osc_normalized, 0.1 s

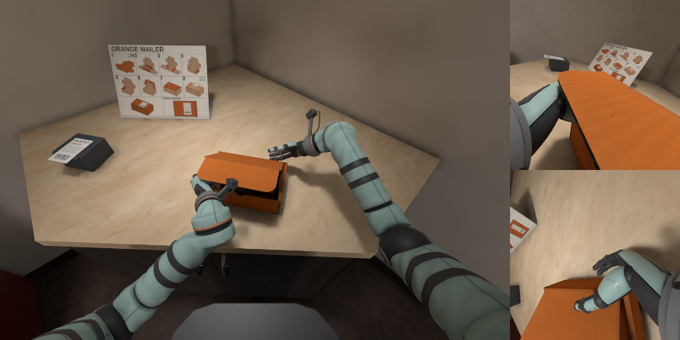R 563 -54 99, -6 98 -19, 52 -13 -84, 63, tips 12 1 105, 17 77 105, 3 77 106. L 470 114 104, 83 -30 -47, -38 -92 -8, 0, tips 23 -39 102, 16 -46 107, 3 -40 102. Base. Head 0 45. Camera 103 0 533, 67 0 -74, 0 -100 0

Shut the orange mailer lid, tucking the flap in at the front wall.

[-0.032, 0.023, -0.027, 0.000, 0.000, 0.000, -0.55, 0.000, 0.000, 0.000, 0.000, 0.000, 0.000, 0.000, 0.000, 0.000, 0.002, 0.002, -0.001, 0.000, 0.000, 0.000, 1.00, 0.000, 0.000, 0.000, 0.000, 0.000, 0.000, 0.000, 0.000, 0.000, 0.000, 0.000, 0.000, 0.000, 0.000]
